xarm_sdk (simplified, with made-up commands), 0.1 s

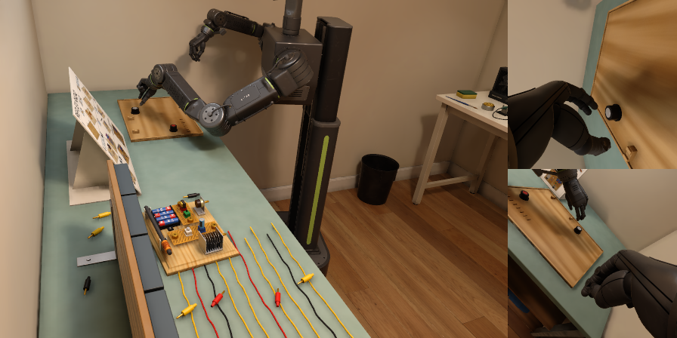R 380 -361 181, 0 0 -100, 91 42 0, 0, tips 13 48 98, 18 35 101, 5 43 104, -8 36 48, -18 35 43. L 601 -97 79, 58 -1 -81, -8 99 -7, 44, tips 12 -11 105, 20 -68 106, 6 -68 105, -8 -33 55, -18 -33 50. Base. Camera 412 1535 679, -15 -86 -48, -99 13 8
right.set_servo_cartesian([379.6, -360.7, 180.8, -180.0, -0.1, 114.8])
right.set_gripper_position(0)
right.move_thumb(12.6, 47.6, 97.5)
right.move_index(17.5, 35.4, 101.2)
right.move_middle(4.9, 42.9, 104.0)
right.move_ring(-8.3, 35.8, 47.7)
right.move_little(-18.3, 34.8, 43.1)
left.set_servo_cartesian([601.1, -96.7, 79.4, -174.9, 35.2, -172.5])
left.set_gripper_position(464)
left.move_thumb(12.4, -11.3, 104.5)
left.move_index(20.1, -68.0, 105.6)
left.move_middle(5.5, -67.9, 105.5)
left.move_ring(-7.9, -33.5, 55.2)
left.move_little(-17.5, -33.2, 50.0)
base.move(0.0, 0.0, 0.0)

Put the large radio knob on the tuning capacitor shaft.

right.set_servo_cartesian([379.3, -360.9, 180.7, -180.0, -0.1, 114.8])
right.move_thumb(11.2, 52.0, 95.1)
right.move_index(19.5, 34.2, 99.6)
right.move_middle(3.0, 35.8, 101.0)
right.move_ring(-8.3, 36.7, 46.0)
right.move_little(-18.3, 35.7, 41.3)
left.set_servo_cartesian([615.0, -134.3, 62.1, -179.9, 35.1, -179.7])
left.set_gripper_position(468)
left.move_thumb(12.4, -11.2, 104.5)
left.move_index(20.1, -67.8, 105.5)
left.move_middle(5.6, -68.0, 105.4)
left.move_little(-17.3, -33.2, 50.1)
